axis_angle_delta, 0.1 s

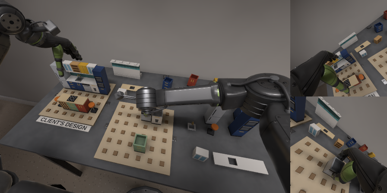R 461 84 90, 0 0 -100, 100 0 0, 43, tips 15 17 124, 24 75 125, 6 76 125, -11 43 56, -22 42 51. L 462 398 295, -1 0 -100, -100 -1 1, 96, tips 15 12 123, 21 -106 124, 4 -106 125, -13 -107 122, -28 -104 102. Base. Head 12 47. Camera 101 20 578, 66 14 -73, 21 -98 0

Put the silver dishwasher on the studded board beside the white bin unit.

right position: 0.1 -0.2 -0.3; gripper: 2.8; thumb: 0.1 2.1 -0.4; index: -0.1 -1.0 -0.1; middle: 0.1 -1.0 -0.2; ring: 0.0 0.0 0.0; little: 0.1 -0.1 0.0
left position: 0.0 0.0 0.0; rotation: -0.76 -0.64 -0.08 0.1
base: 0.0 0.0 0.0
